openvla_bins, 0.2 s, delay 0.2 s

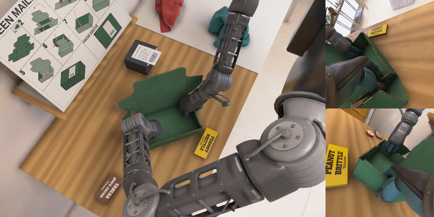R 123 14 1221, 7 33 94, -93 36 -6, 4, tips 16 38 123, 22 57 124, 3 57 124, -12 56 120. L -67 110 1154, -38 29 88, -88 18 -44, 3, tips 15 -36 125, 24 -55 126, 7 -55 126, -10 -40 66. Base. Camera 1138, -4 -42 -91

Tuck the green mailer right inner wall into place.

128 128 128 128 128 128 0 128 128 128 128 128 128 128 128 128 128 128 128 128 128 130 121 130 128 0 129 122 123 126 131 126 128 132 125 128 128 127 128 128 128
